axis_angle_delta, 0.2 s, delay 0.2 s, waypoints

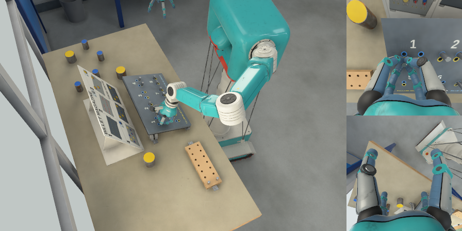R 322 -399 215, 0 0 -100, 0 100 0, 126, tips 0 -73 123, 72 0 123, 0 72 123, -72 0 123. L 484 275 110, 34 6 -94, 78 -58 25, 6, tips 0 9 122, 9 0 123, 0 -10 123, -10 0 123. Base. Camera 625 998 1303, -14 -52 -84, -97 26 0

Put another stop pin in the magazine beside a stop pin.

right position: 0.0 0.1 0.0
left position: 0.0 0.0 -0.1; rotation: 0.26 0.76 -0.60 0.8; gripper: 1.1; thumb: 0.0 0.3 0.0; index: 0.4 0.0 0.0; middle: 0.0 -0.3 0.0; ring: -0.3 0.0 0.0
base: 0.0 0.0 0.0
